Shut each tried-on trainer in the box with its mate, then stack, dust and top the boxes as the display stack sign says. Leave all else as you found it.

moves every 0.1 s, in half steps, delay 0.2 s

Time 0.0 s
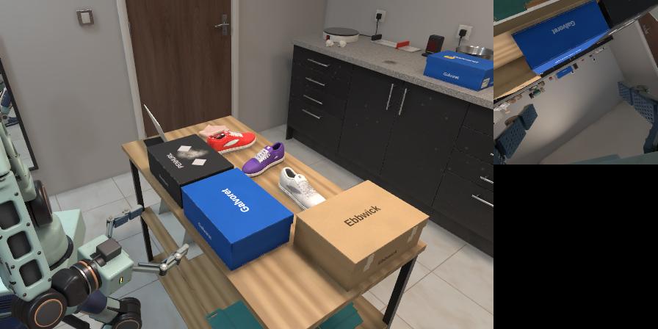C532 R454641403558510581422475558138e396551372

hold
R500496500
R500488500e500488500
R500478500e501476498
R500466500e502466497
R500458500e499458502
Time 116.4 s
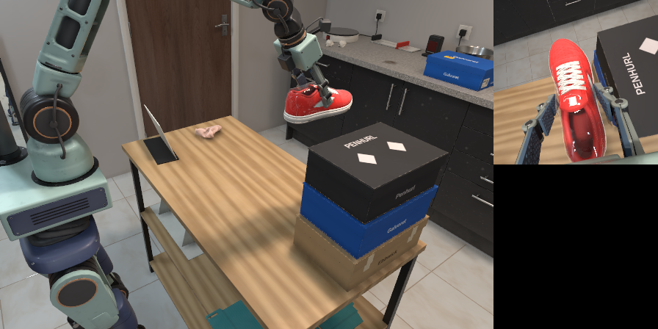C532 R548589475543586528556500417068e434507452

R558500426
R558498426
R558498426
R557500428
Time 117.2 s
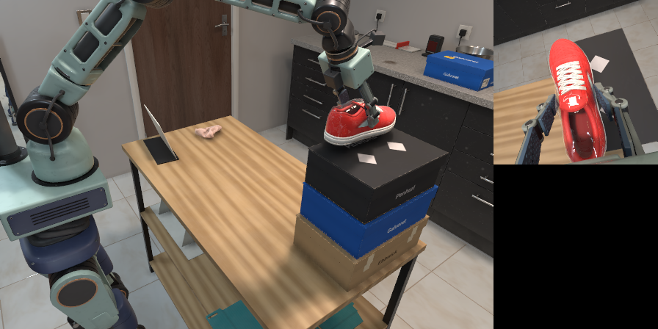C532 R574590443542586529556500417068e458523440

R511530484
R501528498
R499522502500500500540
R500512500
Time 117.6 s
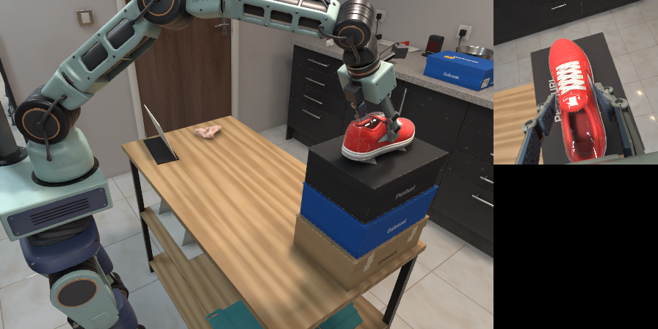C532 R578595437543586529556500417068e462528437

hold
hold
hold
hold
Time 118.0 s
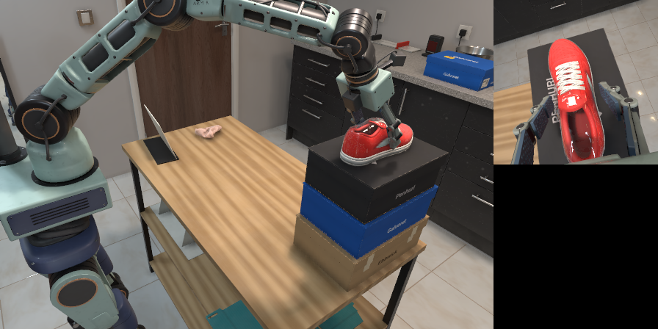C532 R578597437543586529556500417106e463528437

hold
hold
R486474493
R471446482
R461428476
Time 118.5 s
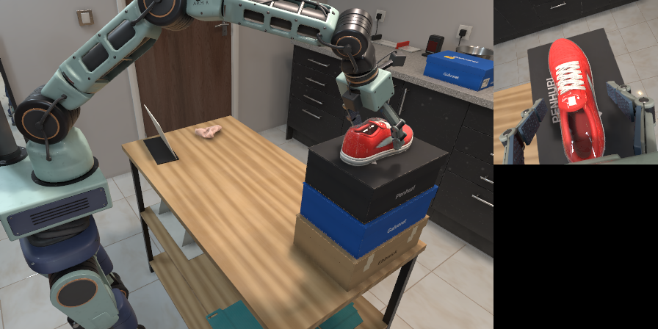C532 R578597437543586529556500417108e461527437

R455432477
R443440478
R427446479
R416452481
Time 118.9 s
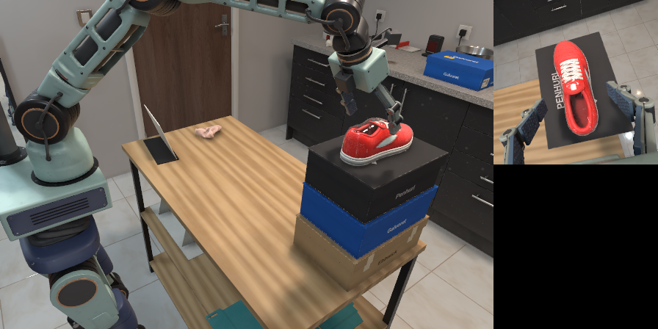C532 R569583433543585529556500417108e452517435

R418460485499500502500
R433470488
R451478490
R476490493
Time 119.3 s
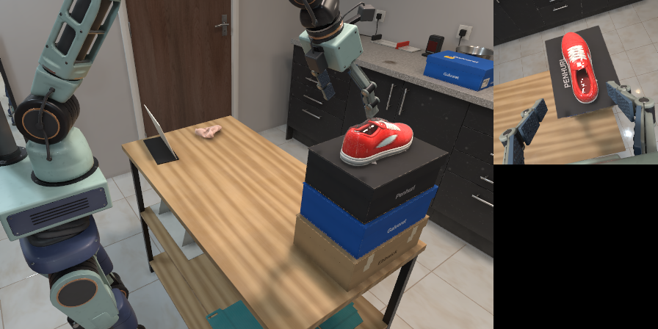C532 R552573429544585529556500417108e436505435

R494498498
hold
hold
hold
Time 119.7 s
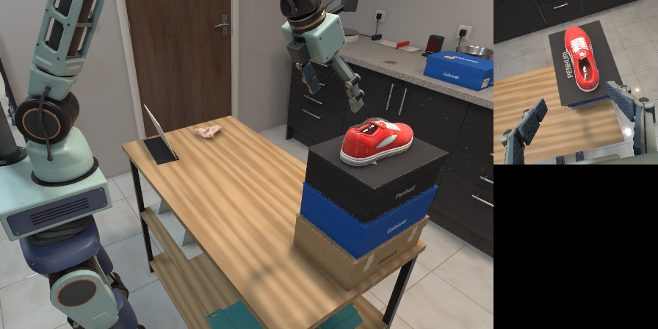C532 R547571428543586529556500417108e433504435

hold
hold
hold
hold
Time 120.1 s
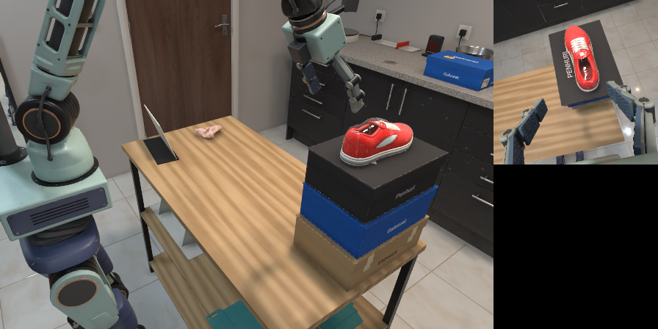C532 R547571428543586529556500417108e433504435

hold
hold
hold
hold
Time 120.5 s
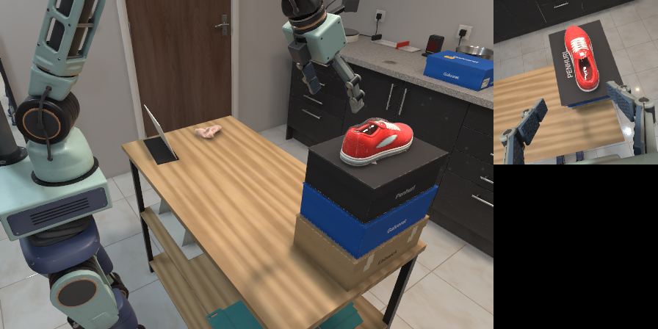C532 R547571428543586529556500417108e433504435

done
